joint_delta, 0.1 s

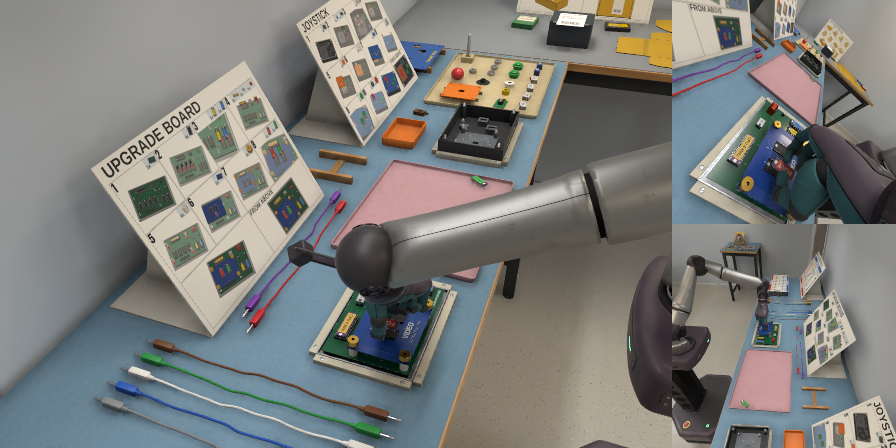R joints -70 49 -51 81 3 81 114, 484 219 45, 0 0 -100, 0 -100 0, 5, tips 18 33 106, 18 60 108, 7 44 63, -10 42 56, -22 42 51. Torso joints 596. Base. Camera 276 859 693, 33 -75 -57, -92 -39 -3

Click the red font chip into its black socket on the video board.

R502506503501503496503495t501503499i501495498m500500500r500500500l501499501 B500500500
